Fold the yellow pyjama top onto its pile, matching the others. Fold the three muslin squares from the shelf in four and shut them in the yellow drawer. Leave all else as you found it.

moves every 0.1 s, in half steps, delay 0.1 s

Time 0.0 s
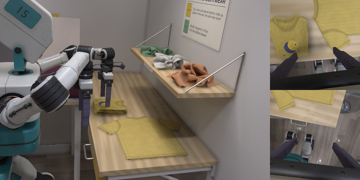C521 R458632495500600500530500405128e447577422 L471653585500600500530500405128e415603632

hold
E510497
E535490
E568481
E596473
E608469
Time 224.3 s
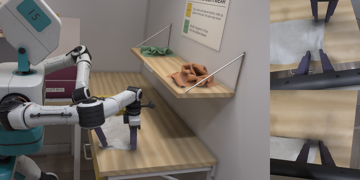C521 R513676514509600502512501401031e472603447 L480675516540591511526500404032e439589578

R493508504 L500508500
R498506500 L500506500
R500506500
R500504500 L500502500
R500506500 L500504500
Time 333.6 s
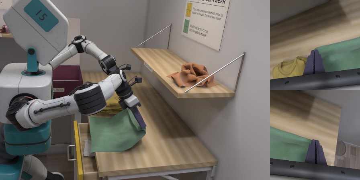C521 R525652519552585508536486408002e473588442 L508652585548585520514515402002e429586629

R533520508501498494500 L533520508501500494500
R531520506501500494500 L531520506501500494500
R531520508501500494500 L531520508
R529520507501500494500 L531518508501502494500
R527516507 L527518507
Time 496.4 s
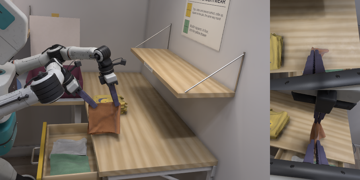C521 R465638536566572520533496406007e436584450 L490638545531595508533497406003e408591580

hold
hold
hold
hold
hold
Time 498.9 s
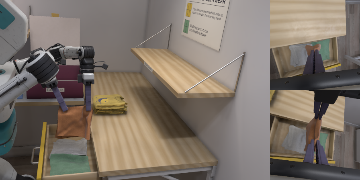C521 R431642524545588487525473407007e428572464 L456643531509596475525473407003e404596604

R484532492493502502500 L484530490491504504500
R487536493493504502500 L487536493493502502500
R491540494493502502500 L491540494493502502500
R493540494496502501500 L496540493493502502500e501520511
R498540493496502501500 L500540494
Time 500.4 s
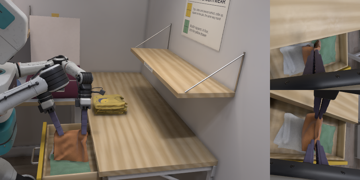C521 R427675524543589483523471407007e434586477 L452675531505595470523470407003e404613611

R491540535512500503500 L491542535512500503500
R491542535512500503500e510534517 L491542535512500503500
R490542537512500503500 L490542537512500503500
R490542539514500504500 L492542539512500503500
R490538539514500504500 L492538539514500504500
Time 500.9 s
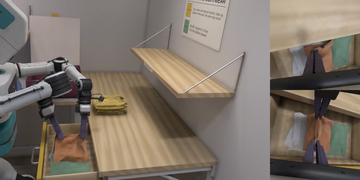C521 R425686534541591492523482405007e436594483 L450687541502598481524481405003e403616613

R491534535514500504500 L493534535514500504500
R492530531514500504500 L494528531512500503500e500498500
R493524527512498503500 L493524527512500503500e501494498
R493520525510498503500 L493520525510500503500
R494518523510500503500 L494518523510500503500
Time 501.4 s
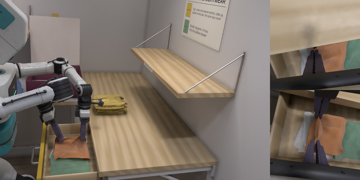C521 R423693542538592502524492403007e437599485 L448694548499600491524491403003e403616613

R494516521510500503500 L494516521510500503500
R495514517510500503500 L495514517510500503500
R496510514508500502500 L496510515508500502500
R498504508 L497506510506500502500
R497502503502500501500
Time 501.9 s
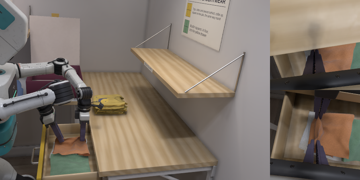C521 R422697547537593509524500403007e437603486 L447698553497600498525499403003e403617613

hold
R500500500
hold
hold
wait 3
R498498506 L500500506
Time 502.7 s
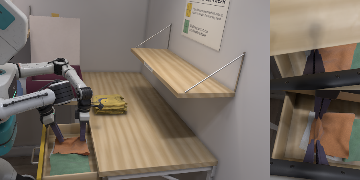C521 R421697547536593509524500403007e438603486 L447698553497600499525500403003e403617612

R497498512 L499498512
R495498513 L498498514
R495500513 L496500514
R494500515 L496500515
R496500515 L498500516
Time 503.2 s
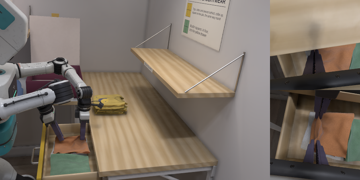C521 R420697550537593509524500403007e436603489 L446697557497600499525500403003e402617615

R496502514 L498502514
R496504514 L496504514
hold
hold
hold
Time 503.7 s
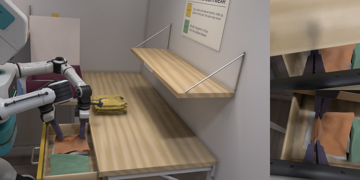C521 R420697553536593509524500403007e435604491 L445698560497600499525500403003e400617617

hold
R498494501500498500504 L499496502500500500510
R498488501500498500510 L499490504500500500515
R499490502 L501490504
R499494504500502500519 L501494504500500500523
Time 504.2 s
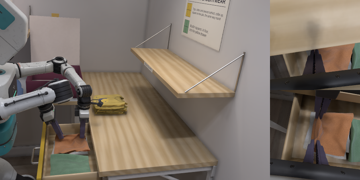C521 R419695553536593510525500403007e435603491 L445697560497600499525500403008e400616618

R500496506 L499496504
R499496504 L497494503
R499494502 L499494502
R499494502 L499494502
R500494500 L499494502
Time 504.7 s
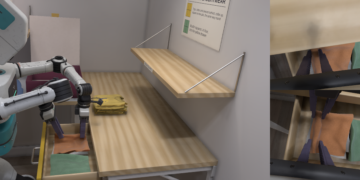C521 R419694554537593510524500403026e435603491 L445695561497600499525500403026e399615618

R500494500 L500494500500500500503
R499496502 L500496500
L499500502
R498504508 L498504508
R497508512 L497508512
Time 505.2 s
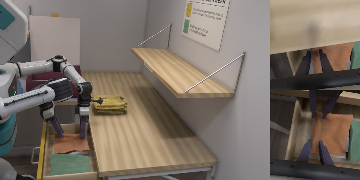C521 R419693555537593510524500403026e435603492 L445694561497600499525500403029e399615619

R496510515 L496510515
R496512515 L496512515
R496514515 L496514515
R496514514 L496514514
R498516514 L496516514
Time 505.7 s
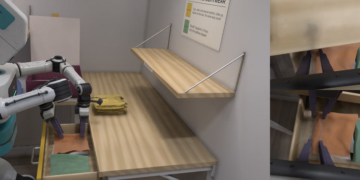C521 R418696559537593509524500403026e433605496 L444697565497600499525500403029e397617622

R497518512 L497518512
R497516510 L497516510
R498508506 L498510508
R499496504 L499498504
R499486502 L500486500
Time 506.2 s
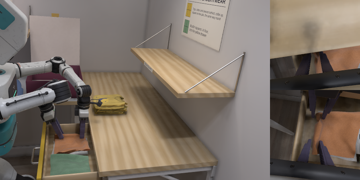C521 R418700561537593509524500403026e432607498 L443701568497600499525500403029e396618623

R501476498 L501476498
R501472498 L501472498
R501468498 L501468498
R501462498 L501464496
R501456496 L502460494
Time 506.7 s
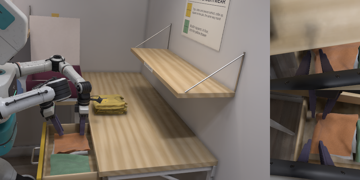C521 R418692561537593510524500403026e432603496 L443694568497600499525500403029e395614623

R502454494 L502460494
R502456494 L502456494
R502458494498498499500 L502454494e499472496
R502464492498494501500 L501456498501500498500
R503472488495492503500 L498456501502500494500
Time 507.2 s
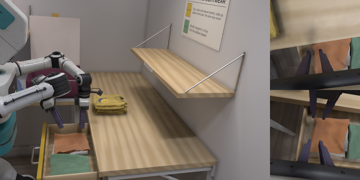C521 R418680560536593510526500403026e433597492 L444682566497600499525500403029e395608623

R503476480495488505500 L495454505502500492500
R500476475495486505500 L494452509502500492500
R500478469493486504500 L491452510502500492500
R501482465493486504500 L488452513502500492500
R502484461492484506500 L488452515502500492500
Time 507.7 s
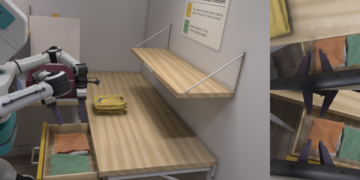C521 R418674553532595509537496407026e436594483 L442669568505600501525500403029e390602626

R501484457492484506500 L487452517502500492500
R501488457492482506500 L487454519504500493500
R500490459492478506500 L485456519504500493500
R501492457490472508500 L484458521503500488500
R502492453490468508500 L483460527504500486500e461480523
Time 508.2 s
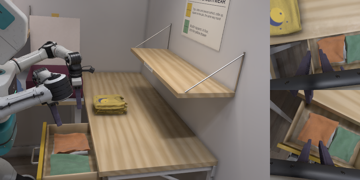C521 R419670542524597508554493416026e439594471 L438656573513599503524500403029e383597631

R500494451492466508500 L482460530504500486500e457480524
R499494448491464510500 L479460532504500486500
R500496446489464510500 L478462538504500486500
R498496444489464510500 L477462540504500486500
R499496440489464510500e501508442 L475462541503500488500
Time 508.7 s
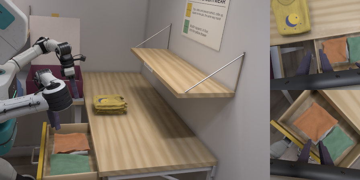C521 R419669528514599506580492440026e442597455 L432645582527596506524500403029e369594638

R501498442490466508500e498504446 L475466541505500489500
R499500465493480504500e500506469 L483480527504500493500
R499500487e500504492
Re499498502
hold
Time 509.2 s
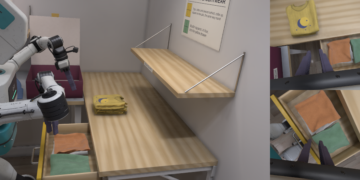C521 R419668518508600502590493457026e442598447 L428640589534594509524500403029e362595642

R496500499500498500500
R481504495499484504500
R463508490498470508500
R457512489496464507500
R457516489496462507500
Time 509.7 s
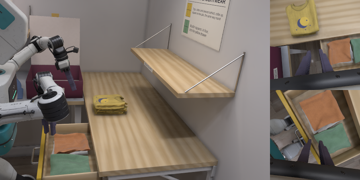C521 R413669516505600502596496471026e442600447 L428639589533594509524500403029e362595641

R459522489498462508500
R463524490498462508500
R465526491496462507500
R467530493496464507500e506518516
R466536495499472504500e506516518
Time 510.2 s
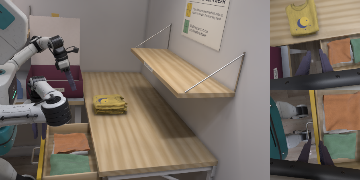C521 R403676514498600499600502507026e444606451 L428640589533594509524500403029e362595641

R468542496501480498500
R471548499501484496500
R479552503501486496500
R487554501
R496556501502498499500
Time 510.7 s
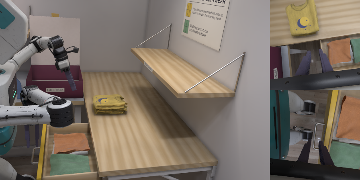C521 R396688513500600499597501524026e445612458 L428640589533594509524500403029e362594641

R500558500
R500556500
R500546500
R500530500
R500514500
